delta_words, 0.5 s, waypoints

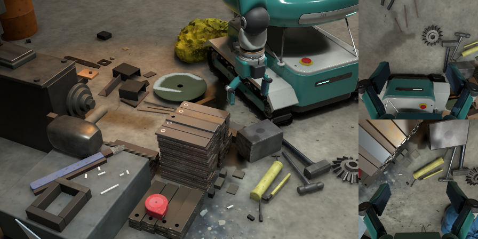R 175 643 956, 0 100 0, 92 0 39, 96. L 613 567 956, 0 100 0, -92 0 -39, 96. Camera 929, -2 60 80, 100 3 0

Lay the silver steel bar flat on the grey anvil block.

R down 45 L down 45
